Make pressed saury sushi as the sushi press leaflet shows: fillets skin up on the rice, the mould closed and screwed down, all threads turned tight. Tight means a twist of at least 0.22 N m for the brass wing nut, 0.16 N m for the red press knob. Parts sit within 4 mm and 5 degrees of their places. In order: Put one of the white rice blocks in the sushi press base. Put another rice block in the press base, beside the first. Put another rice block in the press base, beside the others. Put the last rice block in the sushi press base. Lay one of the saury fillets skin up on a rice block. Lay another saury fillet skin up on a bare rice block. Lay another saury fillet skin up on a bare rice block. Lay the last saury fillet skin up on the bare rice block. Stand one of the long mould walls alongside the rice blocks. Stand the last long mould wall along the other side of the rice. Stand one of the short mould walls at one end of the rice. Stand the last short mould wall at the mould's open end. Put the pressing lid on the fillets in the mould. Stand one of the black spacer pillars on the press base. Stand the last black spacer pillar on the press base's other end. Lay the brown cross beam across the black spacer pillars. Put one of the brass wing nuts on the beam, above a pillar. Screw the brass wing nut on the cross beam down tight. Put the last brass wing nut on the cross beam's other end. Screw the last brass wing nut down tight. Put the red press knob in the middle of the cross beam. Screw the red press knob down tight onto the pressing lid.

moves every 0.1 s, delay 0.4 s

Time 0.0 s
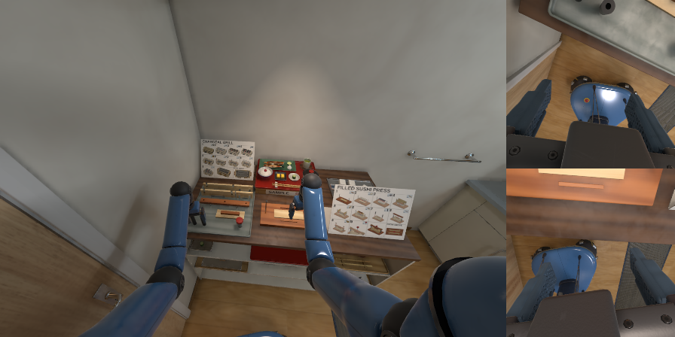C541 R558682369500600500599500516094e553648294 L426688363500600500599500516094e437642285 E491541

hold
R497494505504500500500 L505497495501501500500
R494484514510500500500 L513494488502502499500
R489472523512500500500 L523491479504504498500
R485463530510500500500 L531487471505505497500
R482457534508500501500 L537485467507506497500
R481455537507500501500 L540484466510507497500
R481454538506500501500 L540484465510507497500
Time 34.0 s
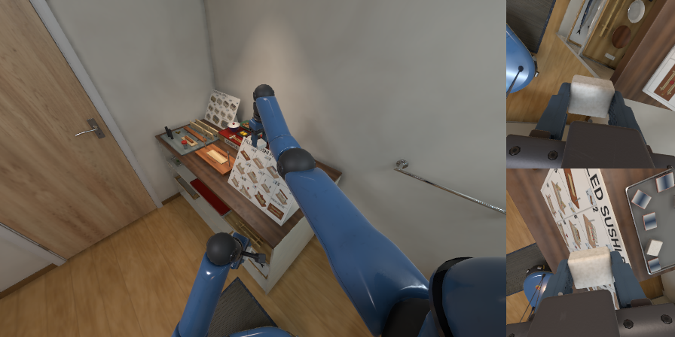C540 R506609420495599515583495555049e526574337 L490663318520591535542460581048e448660243 E491541

B520521491
B522522490
B525524489
R499501502 B527527489
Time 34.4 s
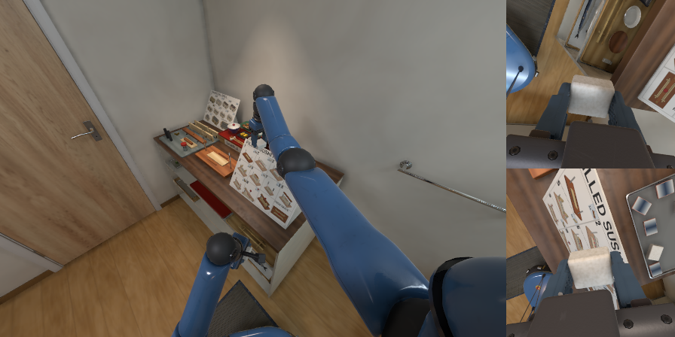C541 R506609420495599515583495555049e527574337 L490663318520591535542460581048e450660242 E491541

B529530490
B531531488
B532531486
B532532485
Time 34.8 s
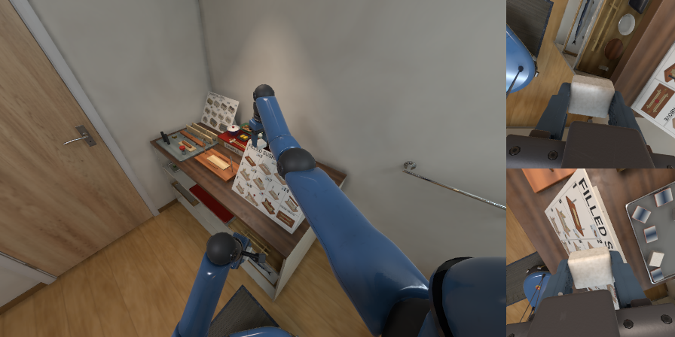C540 R506609420495599515583495555049e528575337 L491663319520591535542459581048e450660242 E491541

B533533484
B534534484
B535535484
B537536484
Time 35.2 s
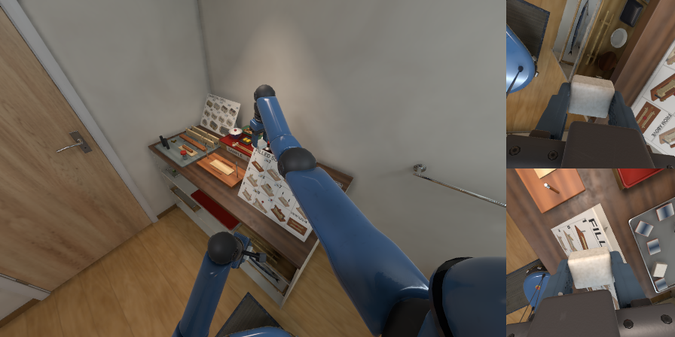C540 R507610421496599515583495555049e530574337 L492663319520591535542459581048e453660242 E491541

B537536484
B537537484
B536537484
B535536485
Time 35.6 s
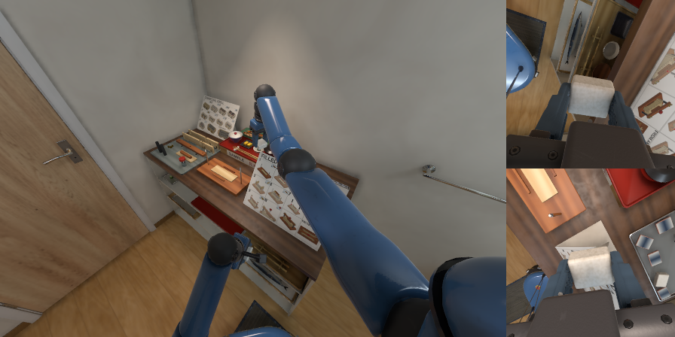C541 R507610420495599515583496555049e529575334 L491663317520592535542460581048e452660240 E491541

B535535485
B536535484
B535535484
B534534485
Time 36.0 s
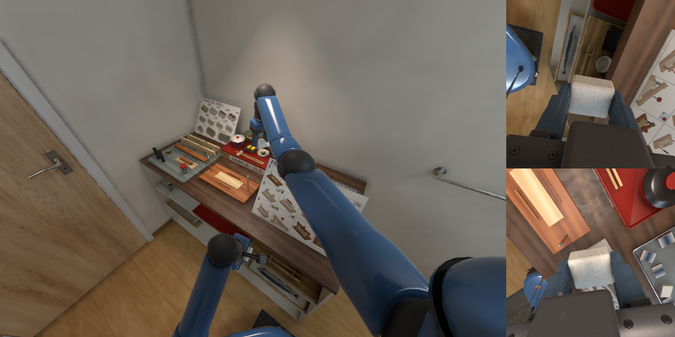C541 R508610419496599515583495555049e532576334 L493663317520591535542459581048e454660239 E491541

B533533486
B532532486
B530531487
B529529487
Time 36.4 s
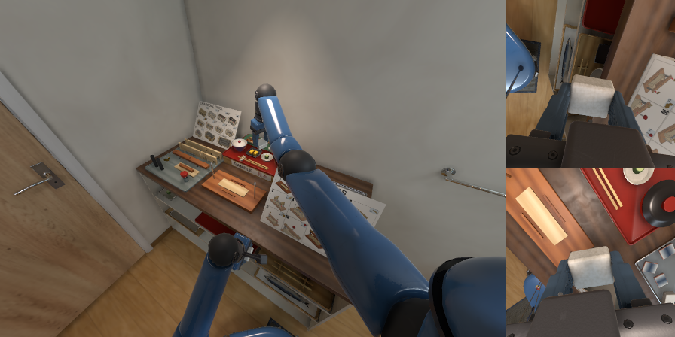C541 R508610419496599515583495555049e531576334 L493663317520592535542460581048e453659239 E491541

B527527488
B525525489
B523523490
B521521491
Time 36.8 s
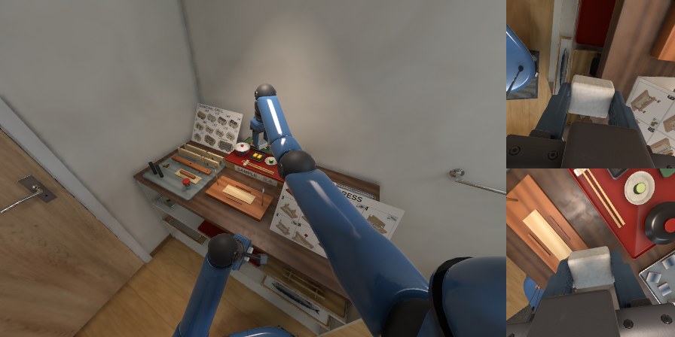C541 R508610419496599515583495555049e532576334 L493663317520591535542460581048e454659239 E491541

B519519492
B516517492
B514514493
B511511494
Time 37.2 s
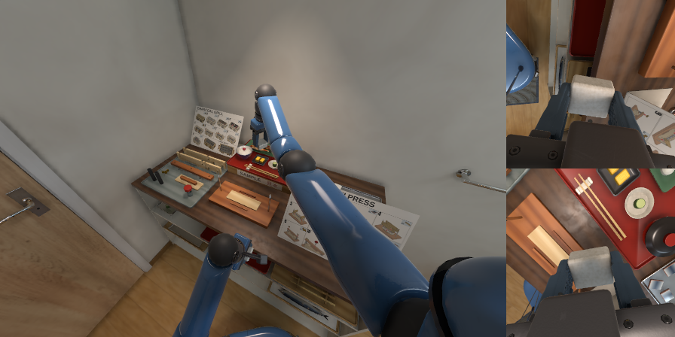C541 R508610419496599515583495555049e531576334 L493663316520591535542460581048e453659239 E491541

B509508495
B506506496
B504504498
hold
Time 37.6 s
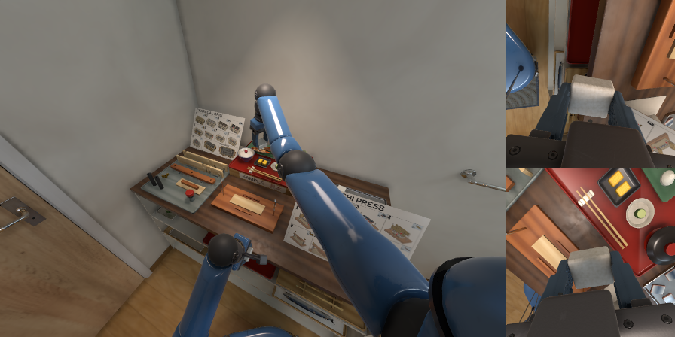C541 R508610419496599515583495555049e530576334 L492663316520591535542460581048e452659239 E491541

hold
hold
hold
L501501513499500501500
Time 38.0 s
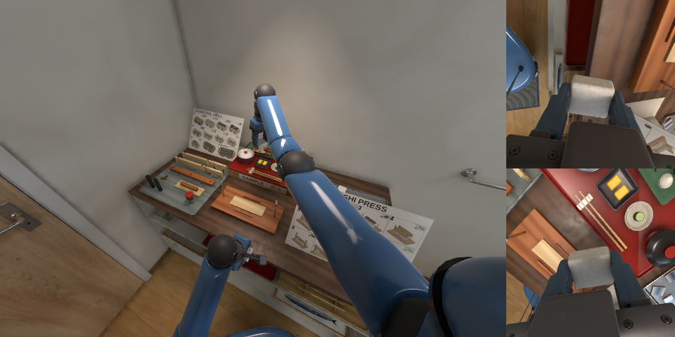C541 R507610418496599515583495555049e529576334 L492663316520591535542460581048e450659239 E491541

L503501528497500502500
L505501542496499502500
L506501553495499503500
L505502559494499504500
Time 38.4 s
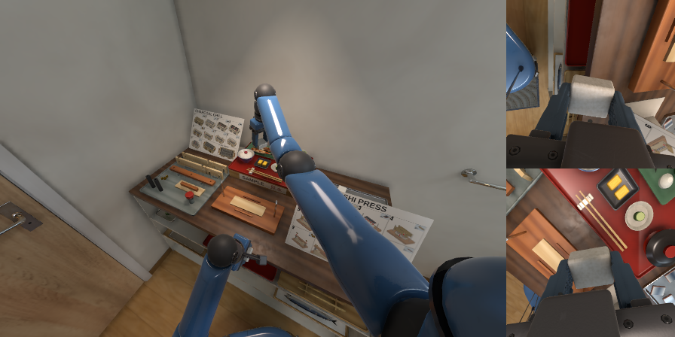C541 R507610419496599515583495555049e529576335 L492663317520592535542460581048e450659240 E491541

L505501559493499505500
L505501555491499505500
L504501550490499506500
L504500544490499506500
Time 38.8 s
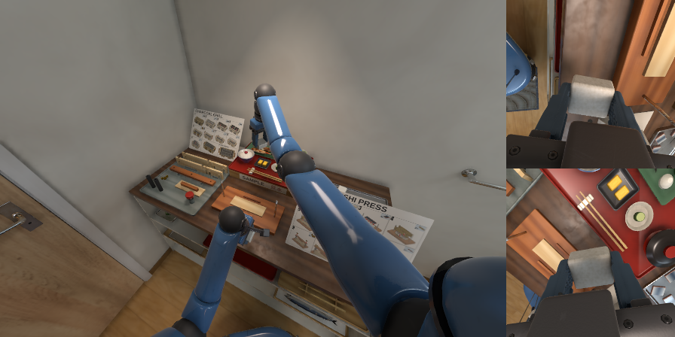C541 R507610419496599515583495555049e529576335 L494664337516595528543468585048e457655257 E491541

L504500538491499505500
L503500534492499504500
L503503530494500504500
L502508524496500503500
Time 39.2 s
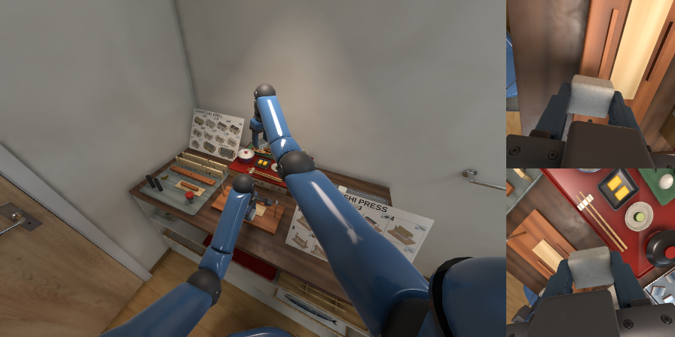C541 R507610418496599515583495555049e529577334 L496665361507599513543485589048e465641281 E491541

L501509514498500501500
L500505505
hold
hold
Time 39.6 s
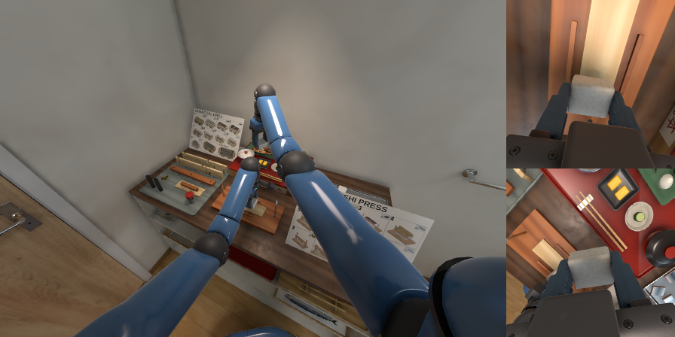C541 R507610418496599515583495555049e529577334 L497666376500600501543499590048e470623298 E491541

hold
L501499498
hold
L501499497
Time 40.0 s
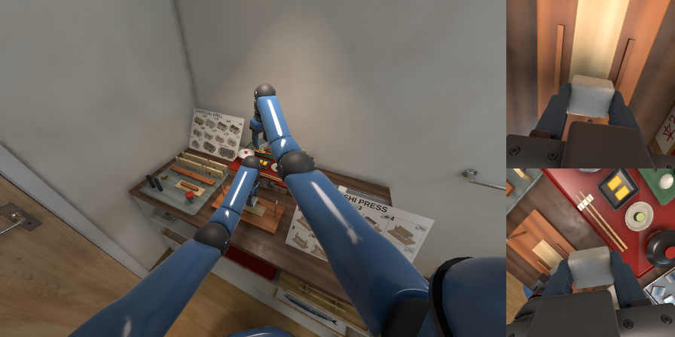C541 R507610418496599515583495555049e529577334 L498668380500600500543500590048e471616303 E491541

L501499496
hold
hold
hold
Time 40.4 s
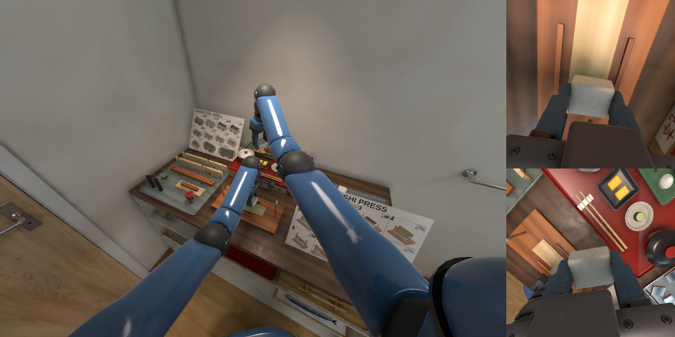C541 R507610418496599515583495555049e529577334 L498668379500600500543500590048e471616303 E491541

hold
L499508497
L499516496
L498517496499499501500
L499513497
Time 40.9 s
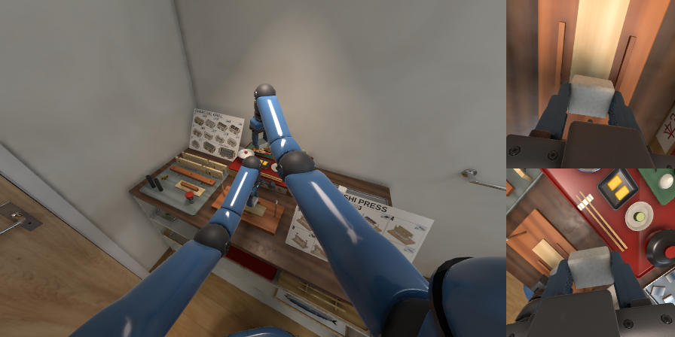C541 R507610418496599515583495555049e529577334 L498668379500600500543500590048e471617302 E491541

L500507498
hold
L499499498
hold
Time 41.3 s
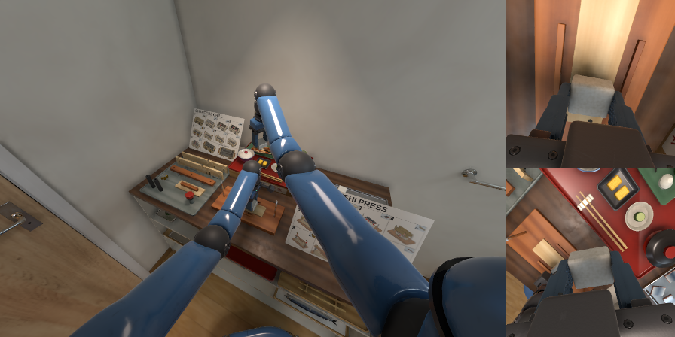C541 R507610418496599515583495555049e529577334 L498674378499600499542501591048e471618302 E491541

L499500498500500500516
hold
L500499498
hold
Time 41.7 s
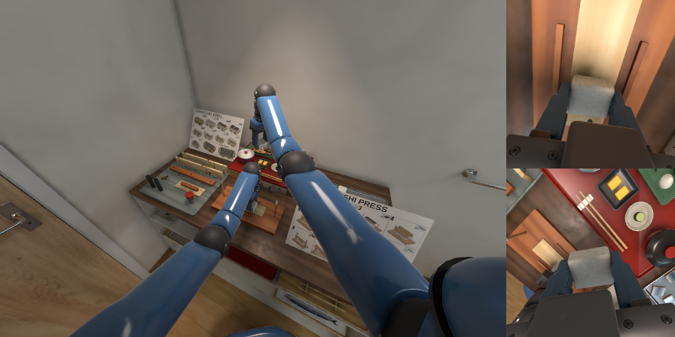C541 R507610418496599515583495555049e529577334 L498676378499600499542501591048e471618302 E491541

hold
hold
hold
hold
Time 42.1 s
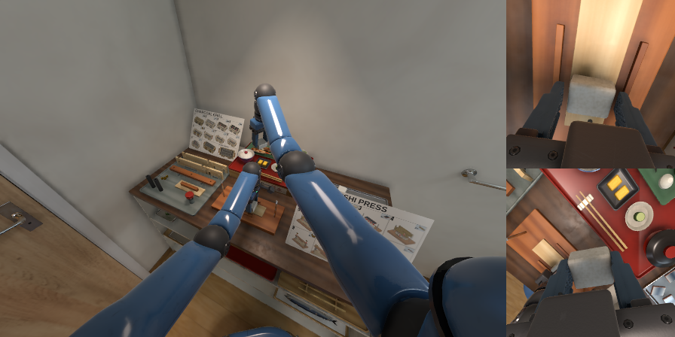C541 R507610418496599515583495555049e529577334 L498676378499600499542501591064e471618302 E491541

L499500497
L498500497
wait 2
L500499498
L500497498
L500486496501501500500
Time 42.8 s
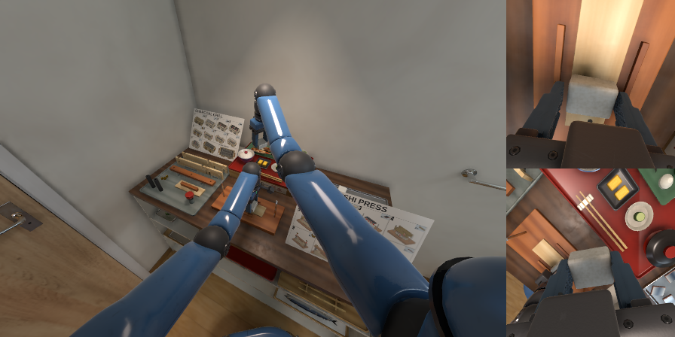C541 R507610418496599515583495555049e529577334 L497676378499600499542501591064e471618302 E491541

R500500496 L499476493502501499500
R499505493500499500500 L498477485504501498500
R497510489500497500500 L497484477506501498500
R496512488499496499500 L497488472507501497500
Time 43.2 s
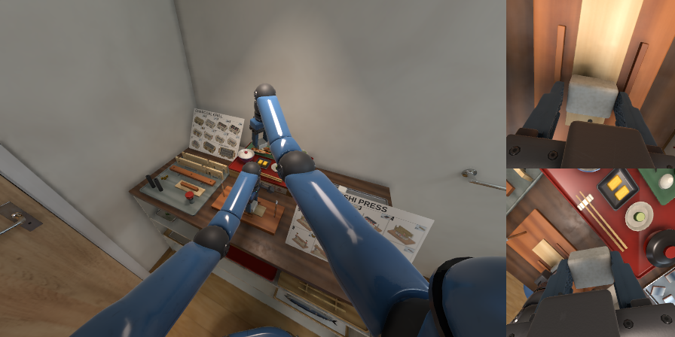C541 R507610418496599515583495555049e529577334 L497675378499600499543501590064e471618302 E491541

R495515487499496499500 L496489468508502496500
R492523483499494499500 L495491461509503496500
R490531479498492499500 L494493455511503495500
R488537476497490499500 L494493449512503495500
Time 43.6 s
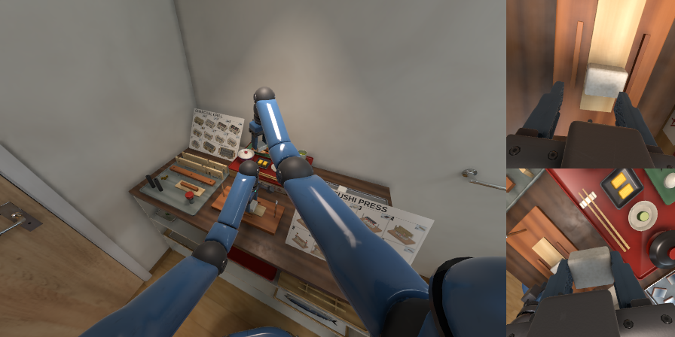C541 R506613416495599514582496558049e528581334 L496666371502600507544493589064e469627295 E491541

R485542472497489498500 L493492443512503494500
R485545471497488498500 L492491440511504495500
R484546470497488498500 L492491440510504496500
R485546471497488499500 L493491441508504496500
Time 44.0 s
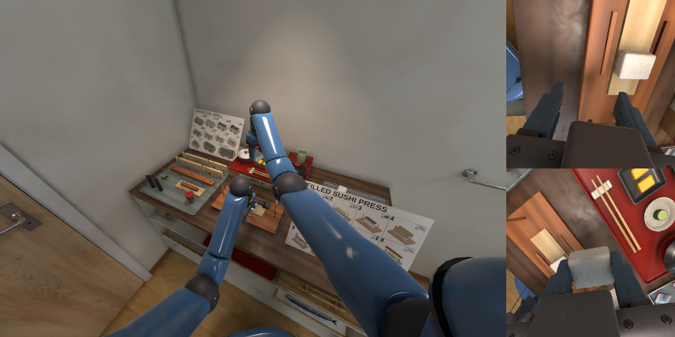C541 R502624409496599511575496566049e526593331 L494662354510597523546475585064e464644278 E491541

R485546471497488499500 L493492444506504497500
R486544473497489498500 L495499456
R486541475497489498500 L497507471500501499500
R489533480498491499500 L498508485499501500500
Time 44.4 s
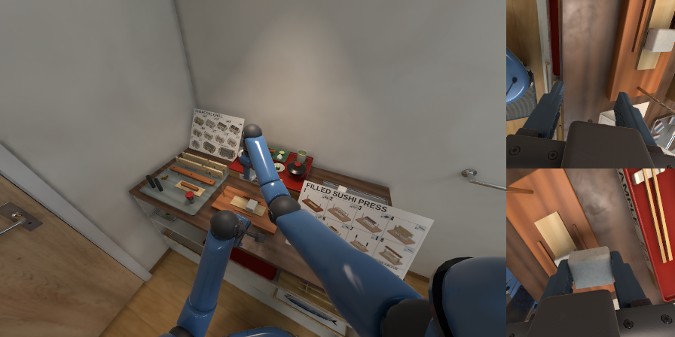C541 R495645397497600506562497579049e524610323 L490657328519591538548458577064e456656254 E491541

R492524485499494500500
R496513491499497500500
L501500499500500500500
hold
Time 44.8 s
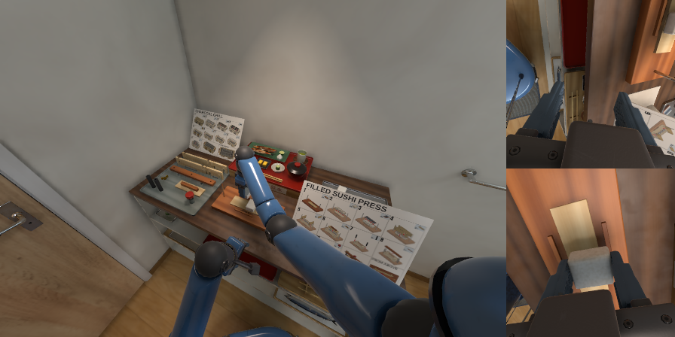C541 R489664386499600501547500588049e522622315 L488657312522589541550454574064e448660236 E491541

hold
hold
hold
R501499498 L501501500
R502499498
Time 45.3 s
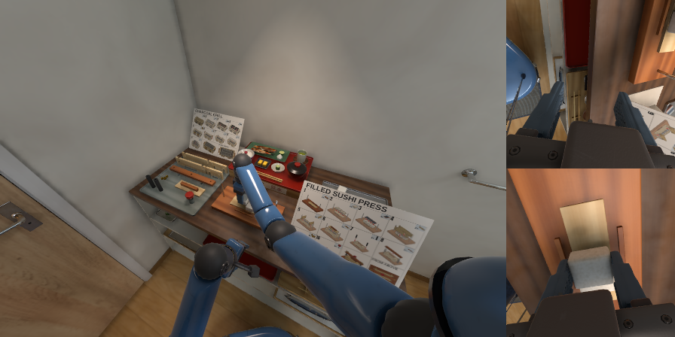C541 R487669383499600500544501590049e521626311 L488658311522589540550454574064e447660235 E491541

L501501500
hold
hold
R498500500500498500500
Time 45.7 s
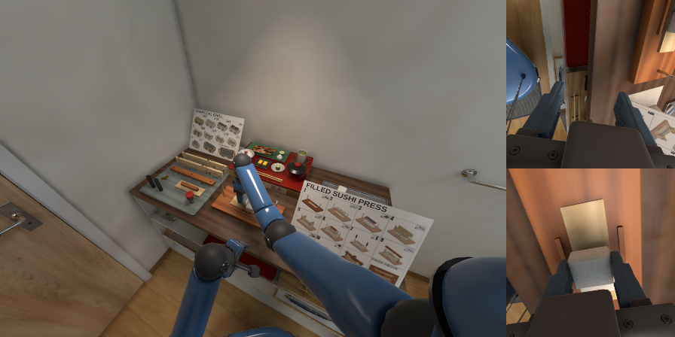C541 R487668383499600500544501590049e521626311 L488658312522589540550454574064e447660235 E491541

R496501501
R497501501
R499503500
R500508499
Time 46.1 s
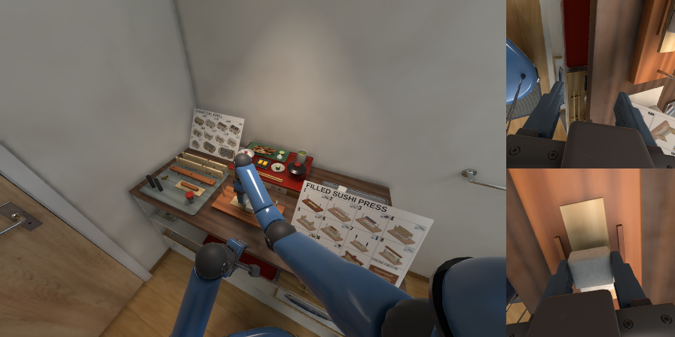C541 R488668383499600500544501590049e521626311 L488658312522589540550454574064e447660235 E491541

R501513498
R501514498
R501512498
R500507499
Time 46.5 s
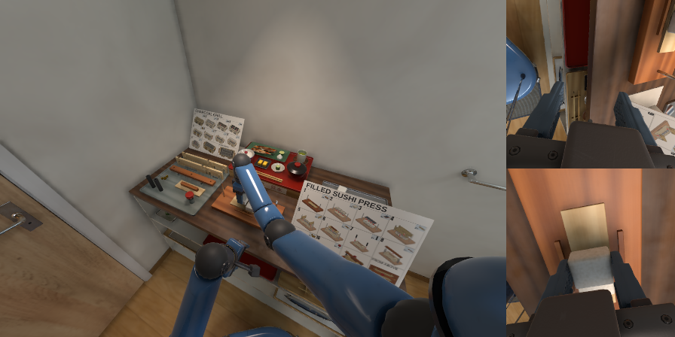C541 R486669384499600500542501591049e521625312 L488658312522589540550454574064e448660235 E491541

hold
hold
hold
R500499498501499500516
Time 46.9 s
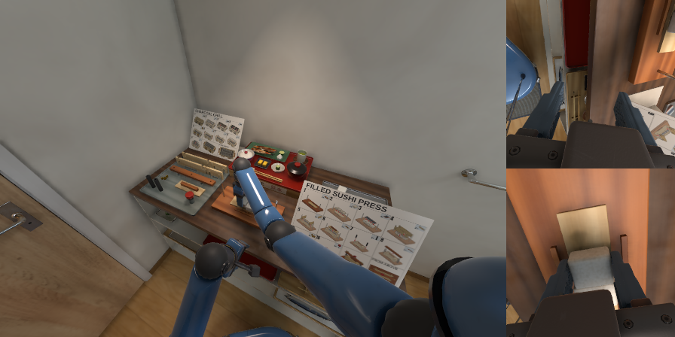C541 R486675384499600500542501591049e521626311 L488658312522589540550454574064e447660235 E491541

hold
R501499498500500500500
hold
hold
R500500499
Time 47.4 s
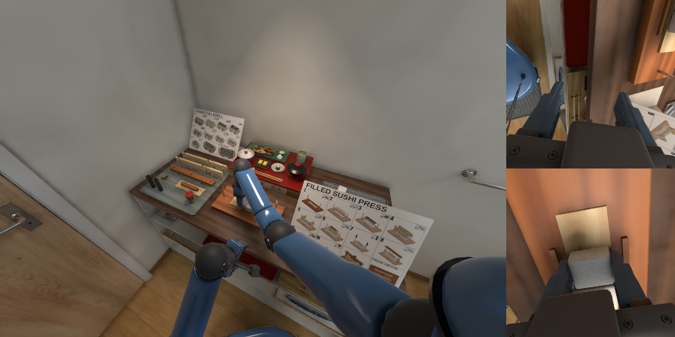C541 R486676384499600500541500591049e521626311 L488658312522589540550454574064e447660235 E491541

hold
hold
hold
R500486500505500502500
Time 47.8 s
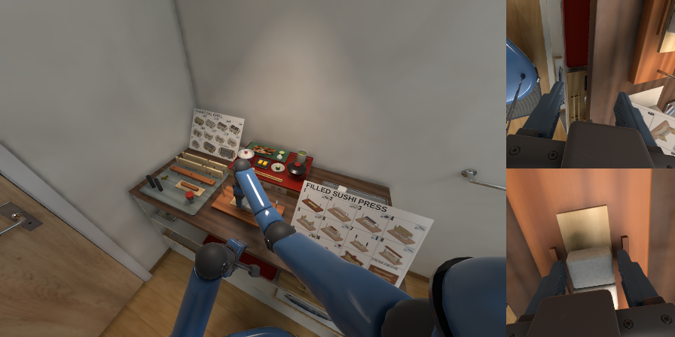C541 R486676384499600500542500591065e521627311 L488658312522589540550454574064e447660235 E491541

R499470501510500505500
R499456501512500505500
R499445503511500505500
R499439508509501504500
R499439513508501504500
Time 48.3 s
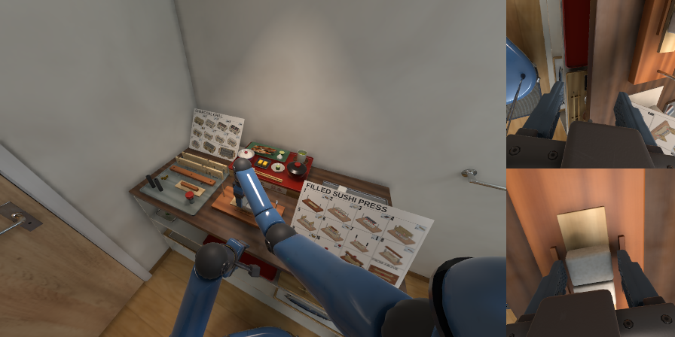C541 R486672384497600505542496591065e522628310 L488658312522589540550454574064e448660235 E491541

R499441519507501503500
R499442525506502503500 L502500499
R499442527505502502500 L513501499499503501500
R500443527504502501500 L527502499498507501500
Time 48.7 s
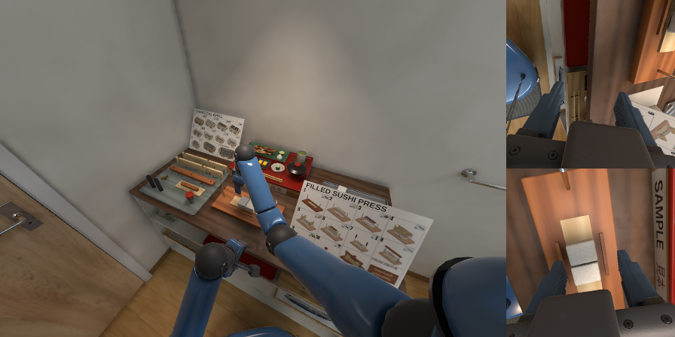C541 R486647388490597521543485589065e522629309 L488658312522589540550454573064e447660235 E491541

R501445526501502500500 L541503499498510502500
R501451522497502499500 L547504499498511502500
R501470513494502498500 L533505499498508501500
R501489504493501497500 L515506499498504500500
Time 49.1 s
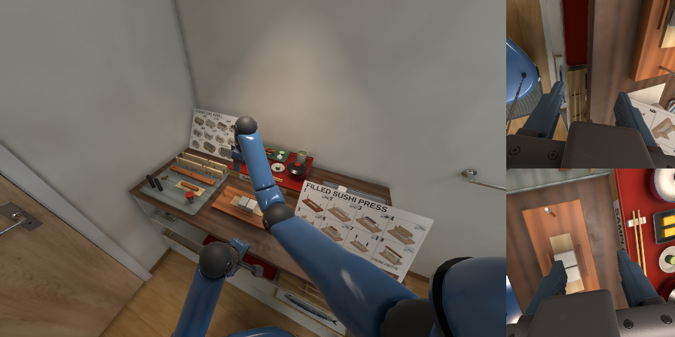C541 R485621399487595530546479586065e520614319 L492659312523589539553455572064e449660236 E491541

R500497500492500496500 L507505498499502500500
R500497500491500496500 L506505498499502501500
R501497500491500496500 L506506499499502501500
R503498498493500497500 L505504499
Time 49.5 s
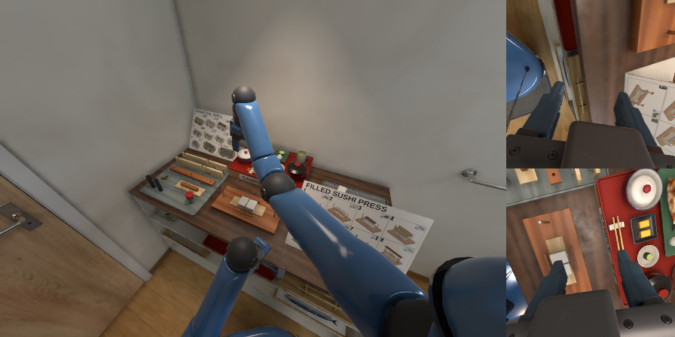C541 R485605407490597524548484586065e517591328 L508661312525591532563459566064e455658243 E491541

L503502499
hold
hold
hold
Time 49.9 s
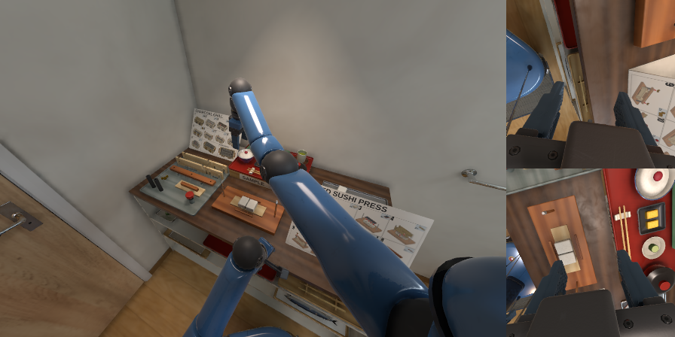C541 R485603409496599511547493588065e517574331 L511663312525592530565461565064e457658244 E491541

R501500496
B499499500
B498497500
B494493500
B490488500
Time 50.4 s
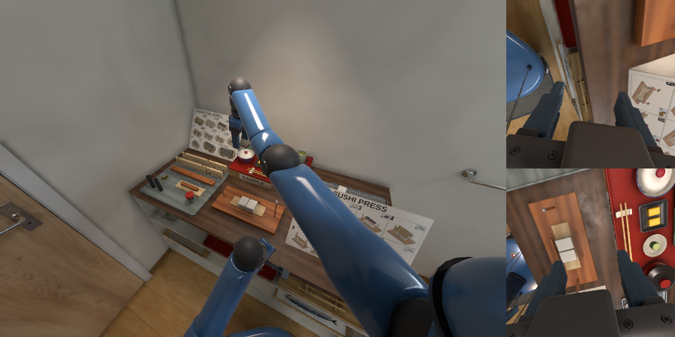C541 R486603409496600509547494588065e517569331 L511663312525592530565461565064e457658244 E491541

B486483501
B482478500
B477473499
B474470501
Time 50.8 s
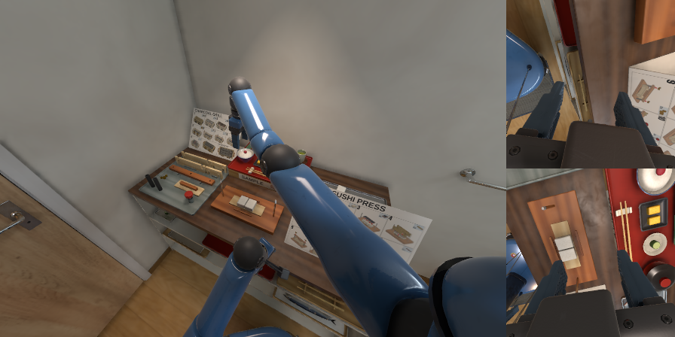C541 R486604408497600509547494588065e517569331 L511663311525592530565461565064e457658244 E491541

B473468503
B471465503
B469462502
B468460502
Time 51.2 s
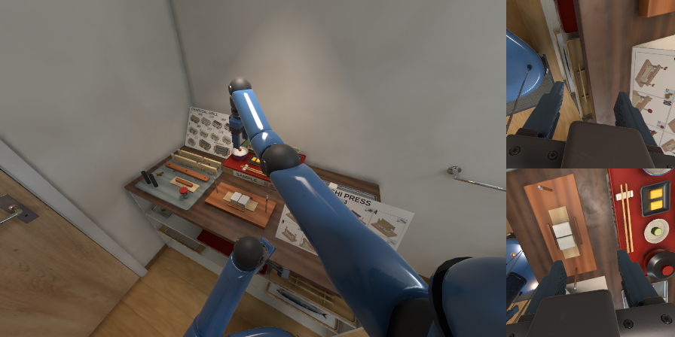C541 R487603409497600509547493588065e517569333 L512663312525592530565460565064e457658246 E491541

B466459503
B465458503
B464457502
B464458502
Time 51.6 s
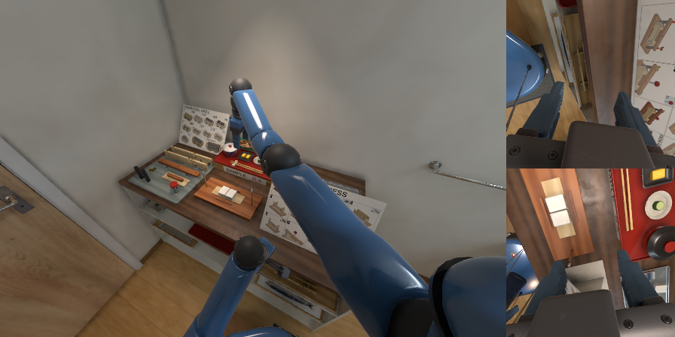C541 R486604409497600509547494588065e516569333 L512663312525592530565461565064e455658246 E491541

B465458502
B466459502
B468461502
B470464502
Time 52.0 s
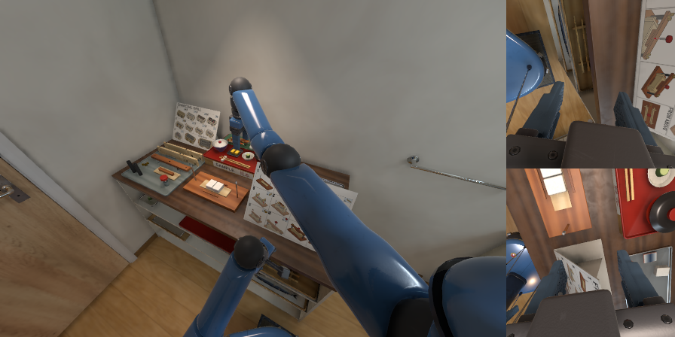C541 R486603409497599509547493588065e515569334 L512663313525592530565461565064e455658247 E491541

B472466502
B473468502
B477473501
B481477501
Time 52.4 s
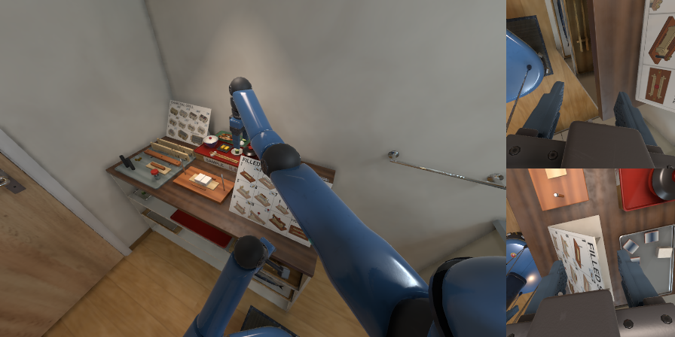C541 R486603409496599509547493588065e515569333 L511663313525592530565461565064e455658247 E491541

B485482501
B489487501
B493492500
B497496500
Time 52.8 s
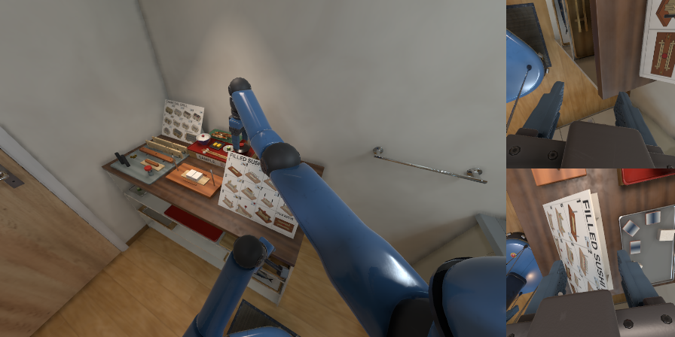C541 R485603410496599510547493588065e513568334 L510663314525592531565461565064e453659247 E491541

hold
hold
hold
hold
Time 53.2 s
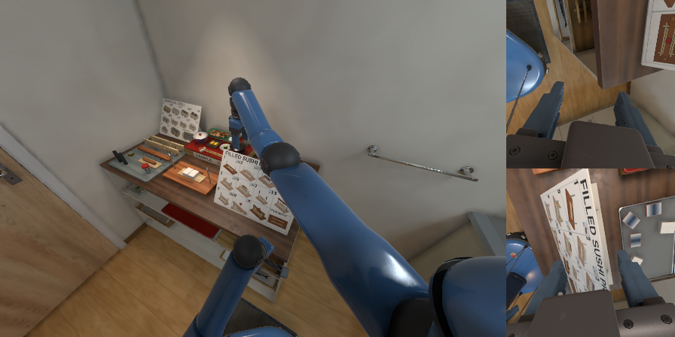C541 R485603409496599509547494588065e515568333 L510664313525592530565461565064e455658246 E491541

hold
hold
hold
B500497502
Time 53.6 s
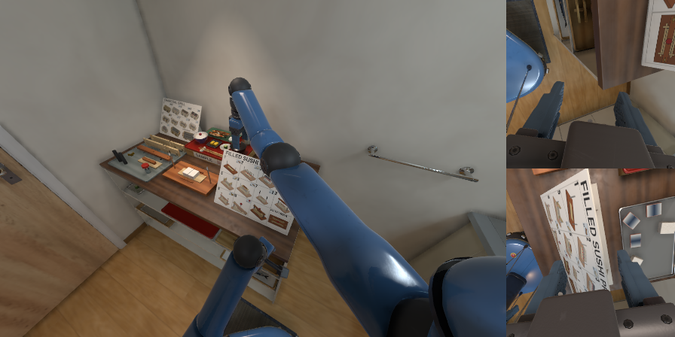C541 R486604409496600509547494588065e517568332 L511664313525592530565461565064e457658245 E491541

B500493506
B499489510
B499485512
B499480515
